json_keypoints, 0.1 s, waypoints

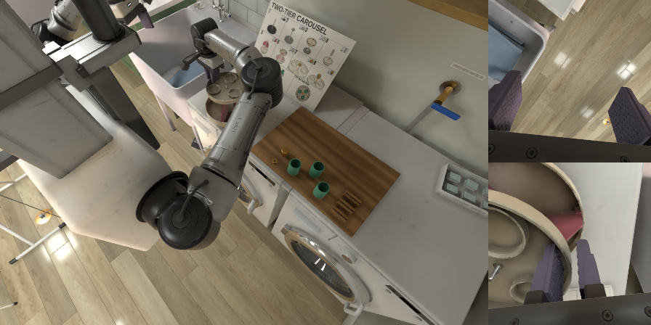R 496 174 163, 0 -1 -100, 9 100 -1, 18. L 375 377 320, 7 -19 -98, -94 -34 0, 94. Base. Camera 37 -388 770, 35 31 -88, 64 -77 -2
{"right": {"points": [496.6, 175.7, 283.3, 494.7, 155.5, 163.5, 498.1, 193.3, 163.1]}, "left": {"points": [365.9, 400.5, 436.9, 321.2, 357.9, 319.3, 428.4, 396.4, 319.8]}, "base": [0.0, 0.0, 0.000]}

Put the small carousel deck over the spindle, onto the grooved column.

{"right": {"points": [496.4, 170.7, 297.4, 493.6, 151.5, 177.5, 497.1, 189.4, 177.4]}, "left": {"points": [365.8, 400.4, 436.9, 321.2, 357.7, 319.3, 428.4, 396.3, 319.8]}, "base": [0.0, -0.3, 0.001]}
